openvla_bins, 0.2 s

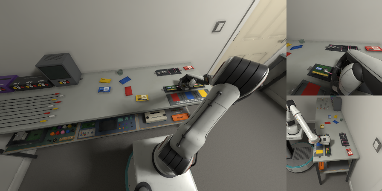R 316 -69 840, -62 58 53, -18 -76 62, 0, tips 24 58 154, 27 75 156, 9 64 89, -15 61 79, -31 60 72. Base. Camera 636, 0 -63 -78

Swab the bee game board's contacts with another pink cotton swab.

128 128 128 128 128 128 0 128 128 128 128 128 128 128 128 128 128 128 128 128 128 128 128 128 128
